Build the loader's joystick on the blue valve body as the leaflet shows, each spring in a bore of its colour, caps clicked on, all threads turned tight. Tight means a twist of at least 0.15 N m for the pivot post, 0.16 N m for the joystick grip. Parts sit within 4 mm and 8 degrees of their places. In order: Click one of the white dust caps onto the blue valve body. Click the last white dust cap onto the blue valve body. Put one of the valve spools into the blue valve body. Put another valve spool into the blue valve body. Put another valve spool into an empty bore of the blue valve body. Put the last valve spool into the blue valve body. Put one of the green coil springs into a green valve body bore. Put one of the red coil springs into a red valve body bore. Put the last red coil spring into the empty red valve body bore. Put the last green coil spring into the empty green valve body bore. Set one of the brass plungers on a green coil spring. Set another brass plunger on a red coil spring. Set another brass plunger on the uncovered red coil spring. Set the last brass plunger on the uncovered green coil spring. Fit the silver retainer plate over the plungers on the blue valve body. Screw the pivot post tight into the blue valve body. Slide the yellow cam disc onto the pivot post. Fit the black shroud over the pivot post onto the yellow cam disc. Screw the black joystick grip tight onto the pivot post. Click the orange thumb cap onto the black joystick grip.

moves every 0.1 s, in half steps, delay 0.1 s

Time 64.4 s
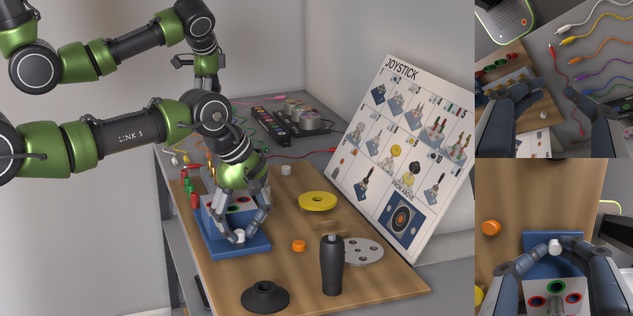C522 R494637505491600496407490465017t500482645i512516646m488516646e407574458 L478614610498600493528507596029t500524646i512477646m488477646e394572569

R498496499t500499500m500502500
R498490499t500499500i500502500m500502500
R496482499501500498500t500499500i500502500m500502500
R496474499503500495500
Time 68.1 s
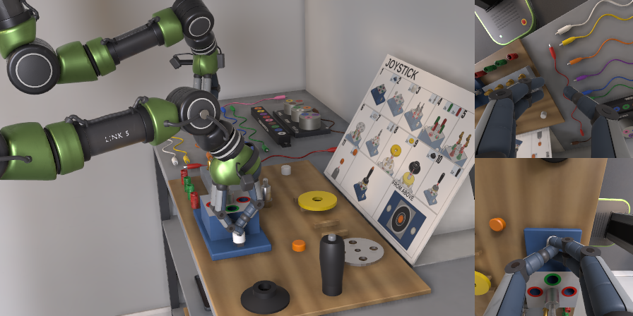C522 R493634505498600499406498465000t500499642i512501644m488501644e404574456 L478613610499600494528507596029t500524646i512477646m488477646e394572569

R497520497t500511494i500491496m500491496 L517506493500510500500t500505500i500495500m500495500
R502512499t500489502i500512503m500512503 L533514485500520500500
R502498499t500467504i500530504m500530504 L555524474500528500500
R500486500t500461505i500537504m500544503 L574532467500534500500
R497478497t500460502i500535502m500542501 L586538459500538500500
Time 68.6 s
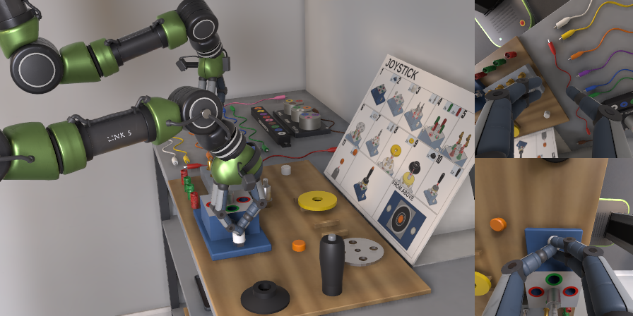C522 R494634505497600499406497465000t500491643i512508645m488508645e404574457 L482616608498600494536507593038t500528646i512473646m488473646e396571569

R499468496500502500500t500479499i500523499m500523499 L595542453500540500500
R502462485500516500500t500491499m500508499 L598544450500542500500
R508458471500532500500m500501500 L600546449500542500500
R524452446500554500500i500502500 L602546449498542499500
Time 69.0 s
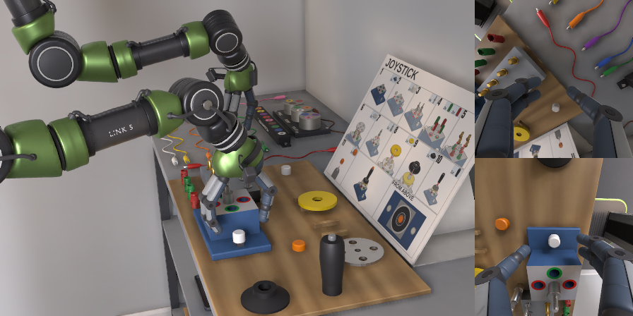C522 R494630504496600499406496467075t500453645i512544647m488547647e404574456 L498623601495600494556507582039t500529646i512472646m488472646e406568570

R536450421501572502500 L599546452499540498500
R548452397501584502500 L586540459499536498500
R553454384499592502500 L569532466499532498500
R556458379499594502500 L549522476499526498500
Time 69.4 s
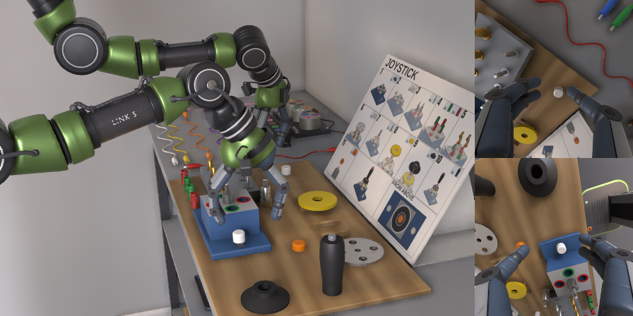C522 R500622493495600501400495503076t500453646i512546647m488546647e406574457 L515630594494600495574508567039t500529646i512472646m488472646e420562570

R552462382499594502500 L531512483499518498500
R544470398499584502500 L514506492499512498500
R534478420501570502500 L505502496
R523486448501550502500
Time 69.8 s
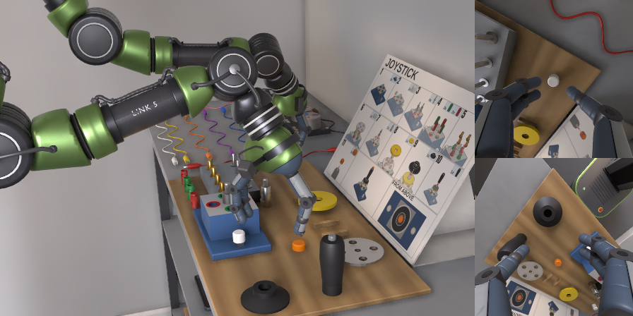C522 R508616474495600504415493553076t500453646i512546647m488546647e414573458 L522634590493600496581508557039t500529646i512472646m488472646e427559570

R512492470498534501500
R504496484498520501500
hold
hold
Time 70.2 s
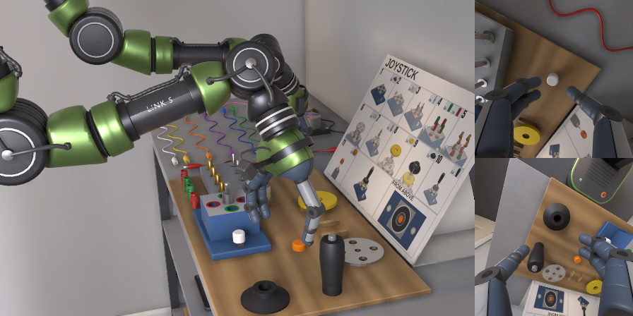C522 R512614467495600505430493571076t500453646i512546647m488546647e418572459 L522634590494600496582508556039t500529646i512472646m488472646e427558570

L498498499
R498498501
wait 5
R496500501
hold
hold
R498498501
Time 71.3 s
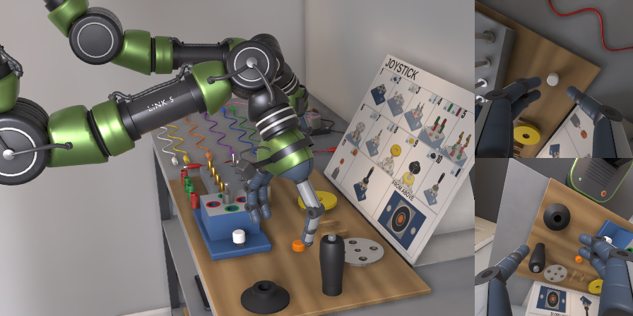C522 R512614467495600505431493572076t500453646i512546647m488546647e419572459 L522634590494600496582508557039t500529646i512472646m488472646e427558570

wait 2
L496514499t500495500i500504500m500504500
L494528500
L492538500t500495500i500504500m500504500
L494540500t500495500i500504500m500504500
